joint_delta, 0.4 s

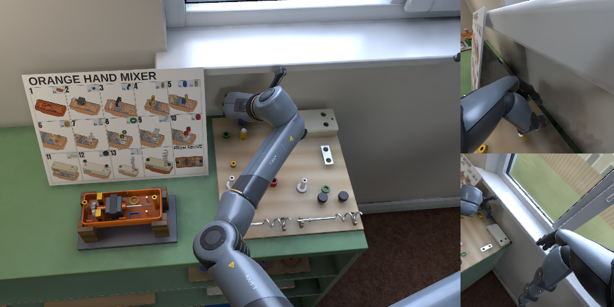R joints 24 90 27 107 -89 104 -157, 421 -331 405, 0 0 -100, 100 0 0, 96, tips 17 -13 122, 29 106 123, 6 107 125, -18 107 121. L joints 63 23 -59 73 23 -80 124, 749 23 94, 37 -36 -86, -59 -80 8, 13, tips 17 -26 124, 25 -67 125, 6 -44 75, -13 -41 67. Torso joints 602. Camera 104 381 1011, 48 -24 -84, -41 -91 4

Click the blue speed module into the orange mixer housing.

R500500501500500500500500t500500500i500500500 L483491490485483521509503t500502500i500498500m500501500r500500500
